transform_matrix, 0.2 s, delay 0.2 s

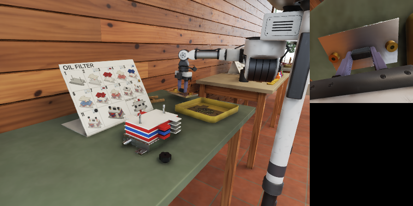R 724 -267 64, 0 -1 -100, -96 26 0, 44. Base. Camera 96 832 346, 59 -76 -29, -79 -62 2
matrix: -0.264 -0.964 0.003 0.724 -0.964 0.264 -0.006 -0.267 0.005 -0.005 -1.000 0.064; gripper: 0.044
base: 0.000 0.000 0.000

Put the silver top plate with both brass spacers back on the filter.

matrix: -0.165 -0.986 0.003 0.712 -0.986 0.165 -0.005 -0.235 0.005 -0.004 -1.000 0.086; gripper: 0.034
